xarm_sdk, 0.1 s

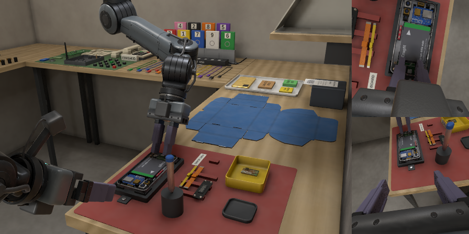R 272 -216 103, 0 82 -57, 100 0 -1, 90. L 270 60 41, 0 -49 -87, -100 0 0, 22. Base. Camera 641 -583 426, -42 83 -37, 89 45 -2
right.set_servo_cartesian([271.9, -215.6, 102.7, -179.4, -55.0, 89.6])
right.set_gripper_position(811)
left.set_servo_cartesian([269.8, 59.7, 41.2, -179.9, -29.6, -89.9])
left.set_gripper_position(200)
base.move(0.0, 0.0, 0.0)

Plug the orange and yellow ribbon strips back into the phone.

right.set_servo_cartesian([271.9, -215.3, 102.7, -179.4, -55.0, 89.6])
left.set_servo_cartesian([273.5, 58.3, 49.8, -180.8, -28.8, -86.7])
left.set_gripper_position(164)
base.move(-0.1, 0.2, 0.0)
